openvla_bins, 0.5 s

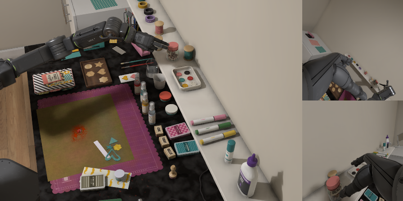R 34 -237 1674, 67 15 73, 65 36 -67, 74, tips 13 -5 105, 20 80 107, 5 84 105, -8 34 55, -18 33 50. L -724 -547 1782, 87 41 -28, -47 54 -69, 81, tips 13 10 103, 18 -89 104, 3 -89 105, -11 -90 102, -24 -88 86. Camera 1427, -1 -73 -69

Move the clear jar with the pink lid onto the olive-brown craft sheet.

161 127 169 128 128 128 203 128 134 129 128 127 129 128 124 128 128 128 128 128 128 128 128 128 128 128 128 128 255 128 128 128 128 128 128 128 128 128 128 128 128 128 128 128
